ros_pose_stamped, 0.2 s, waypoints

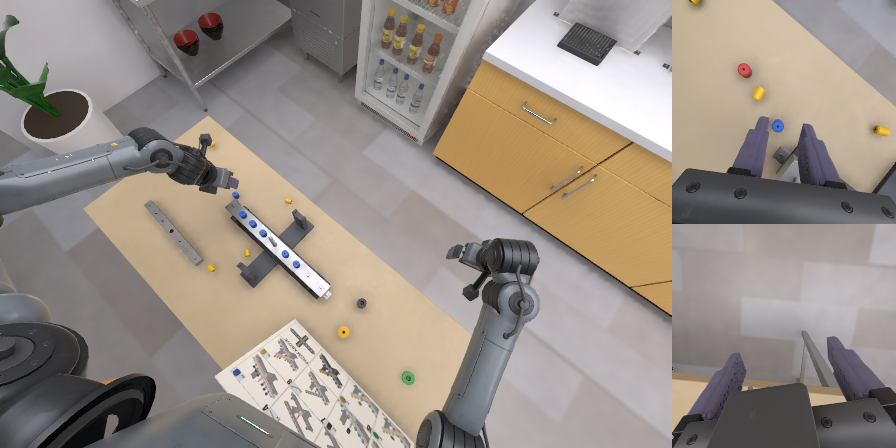R 520 -214 964, 21 0 -98, 0 -100 0, 94. L 447 503 944, 34 7 -94, 22 -98 0, 35. Base. Head 26 69. Camera 210 25 1687, 33 16 -93, 44 -90 0
right_pose: {position: {x: 0.5200, y: -0.2143, z: 0.9641}, orientation: {x: -0.994, y: 0.001, z: -0.105, w: 0.001}}
right_gripper: {position: 0.0940}
left_pose: {position: {x: 0.4471, y: 0.5034, z: 0.9444}, orientation: {x: -0.978, y: -0.110, z: -0.174, w: 0.019}}
left_gripper: {position: 0.0346}
base: {forward: 0.0000, left: 0.0000, turn_left: 0.000}
head: {pan: 0.456, tilt: 1.200}

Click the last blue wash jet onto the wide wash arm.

right_pose: {position: {x: 0.5196, y: -0.2144, z: 0.9639}, orientation: {x: -0.994, y: 0.001, z: -0.105, w: 0.001}}
left_pose: {position: {x: 0.4494, y: 0.5102, z: 0.9233}, orientation: {x: -0.978, y: -0.122, z: -0.170, w: 0.023}}
